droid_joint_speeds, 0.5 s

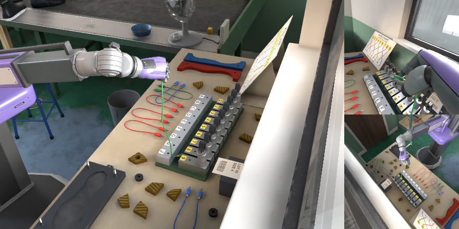R joints -12 104 209 51 -72 -28, 737 330 329, -16 52 -84, 69 67 28, 0, tips 20 39 122, 16 62 122, 7 33 70, -8 29 64, -17 31 57. Torso joints 590. Base. Camera 1395 -474 962, -48 63 -61, 81 58 -4

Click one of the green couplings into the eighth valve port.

[-0.06, 0.35, 0.072, -0.34, -0.34, 0.48, 1.00, -0.004, -0.019, 0.011, -0.005, 0.021, 0.008, 0.000, 0.000, 0.000, 0.000, 0.000, 0.000, 0.000, 0.000, 0.000, 0.000, 0.000, 0.000, 0.000]
